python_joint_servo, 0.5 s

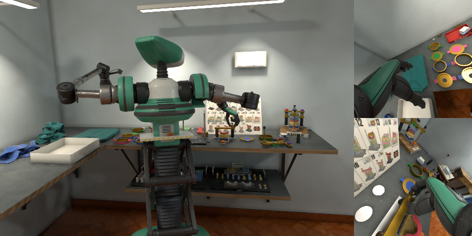R joints -31 73 29 122 44 -111 122, 318 -504 107, 0 2 -100, -26 -97 -2, 19, tips 16 32 123, 24 67 125, 6 65 125, -10 40 65, -21 39 58. L joints 85 95 -50 130 87 -82 37, 398 332 335, 0 1 -100, -100 -1 0, 96, tips 15 12 123, 21 -106 124, 4 -106 125, -13 -107 122, -28 -104 102. Torso joints 266. Base. Camera -1461 140 523, 97 -14 -19, -15 -99 -3
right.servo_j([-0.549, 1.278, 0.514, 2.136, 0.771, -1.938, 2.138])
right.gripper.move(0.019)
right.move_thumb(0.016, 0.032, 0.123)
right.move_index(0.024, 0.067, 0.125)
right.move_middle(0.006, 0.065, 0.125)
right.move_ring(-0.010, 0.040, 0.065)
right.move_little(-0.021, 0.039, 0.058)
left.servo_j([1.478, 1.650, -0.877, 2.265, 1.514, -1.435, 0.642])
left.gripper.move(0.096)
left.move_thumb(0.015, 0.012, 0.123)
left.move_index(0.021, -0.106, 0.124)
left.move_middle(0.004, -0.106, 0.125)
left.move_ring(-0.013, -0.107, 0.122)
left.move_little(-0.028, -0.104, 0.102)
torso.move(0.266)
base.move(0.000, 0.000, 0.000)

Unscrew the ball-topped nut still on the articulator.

right.servo_j([-0.928, 0.859, 0.961, 2.304, 0.716, -1.238, 0.882])
right.gripper.move(0.003)
right.move_thumb(0.017, 0.048, 0.118)
right.move_index(0.022, 0.055, 0.122)
right.move_middle(0.006, 0.056, 0.121)
right.move_ring(-0.010, 0.040, 0.059)
right.move_little(-0.020, 0.039, 0.054)
left.servo_j([1.479, 1.649, -0.876, 2.263, 1.514, -1.436, 0.641])
